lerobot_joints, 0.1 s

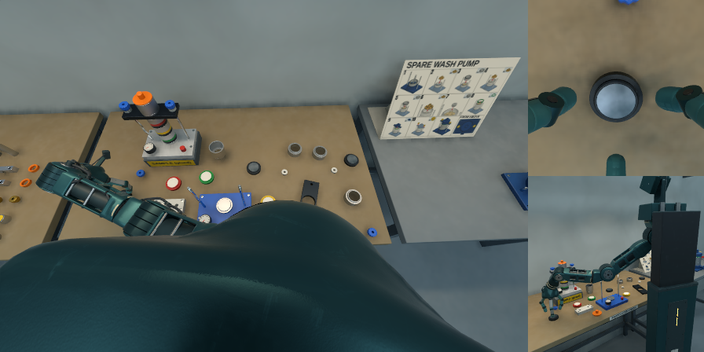R joints -83 49 51 -17 -64 -154, 185 601 54, 0 0 -100, -51 -86 0, 76, tips 0 -46 152, 40 23 152, -40 23 152. Torso joints 634. Base. Camera 90 18 708, 43 13 -89, 29 -96 0
{"j1.pos": -82.8, "j2.pos": 49.1, "j3.pos": 51.4, "j4.pos": -16.8, "j5.pos": -63.9, "j6.pos": -154.0, "grip.pos": 51, "thumb_x.pos": 0.0, "thumb_y.pos": -46.1, "thumb_z.pos": 152.2, "index_x.pos": 40.0, "index_y.pos": 23.1, "index_z.pos": 152.1, "middle_x.pos": -40.0, "middle_y.pos": 23.1, "middle_z.pos": 152.3, "t1.pos": 634.0, "forward.pos": 0.0, "left.pos": 0.0, "turn_left.pos": 0.0}

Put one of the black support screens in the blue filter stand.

{"j1.pos": -82.7, "j2.pos": 49.0, "j3.pos": 50.7, "j4.pos": -16.8, "j5.pos": -63.2, "j6.pos": -153.8, "grip.pos": 51, "thumb_x.pos": 0.0, "thumb_y.pos": -45.4, "thumb_z.pos": 153.0, "index_x.pos": 40.3, "index_y.pos": 23.2, "index_z.pos": 151.7, "middle_x.pos": -39.7, "middle_y.pos": 23.4, "middle_z.pos": 152.1, "t1.pos": 634.1, "forward.pos": -0.1, "left.pos": 0.0, "turn_left.pos": 0.0}
